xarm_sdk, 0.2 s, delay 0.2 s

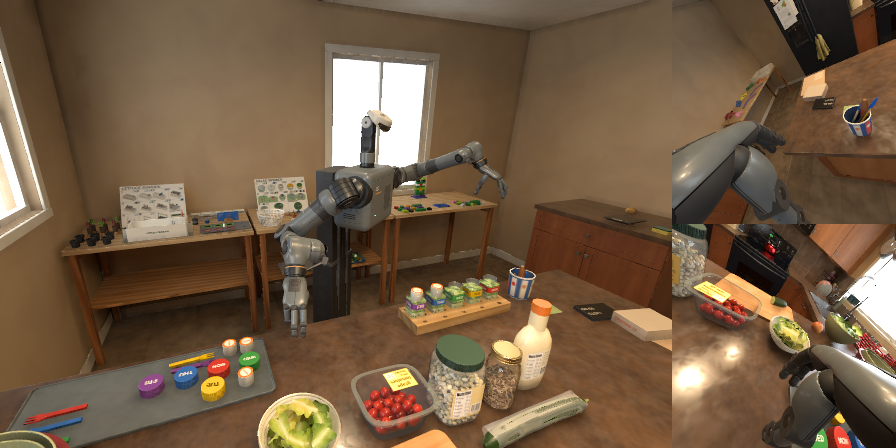R 146 -628 126, 2 1 -100, 51 -86 0, 62, tips 17 7 124, 27 86 125, 6 86 124, -13 40 67. L 513 382 358, 1 -1 -100, -100 0 -1, 96, tips 17 13 122, 29 -106 123, 6 -107 125, -18 -107 121. Base. Camera 626 -1273 701, -47 82 -32, 87 50 1
right.set_servo_cartesian([145.6, -628.2, 125.6, 179.8, -1.1, 30.4])
right.set_gripper_position(551)
right.move_thumb(16.9, 7.2, 123.5)
right.move_index(27.1, 85.8, 124.5)
right.move_middle(5.6, 86.0, 124.4)
right.move_ring(-13.1, 40.2, 66.8)
left.set_servo_cartesian([513.0, 382.2, 358.4, -179.7, -0.5, -90.2])
left.set_gripper_position(850)
left.move_thumb(16.9, 12.7, 122.0)
left.move_index(29.1, -106.0, 123.5)
left.move_middle(5.6, -106.9, 124.6)
left.move_ring(-18.0, -107.0, 121.0)
base.move(0.0, 0.0, 0.0)

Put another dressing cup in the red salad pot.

right.set_servo_cartesian([30.6, -661.8, 103.3, 180.3, -0.5, 16.3])
right.set_gripper_position(552)
right.move_thumb(17.0, 7.1, 123.5)
right.move_index(26.7, 85.8, 124.5)
right.move_middle(5.6, 86.2, 124.4)
right.move_ring(-13.2, 40.5, 66.0)
left.set_servo_cartesian([513.2, 382.1, 358.5, -179.7, -0.5, -90.2])
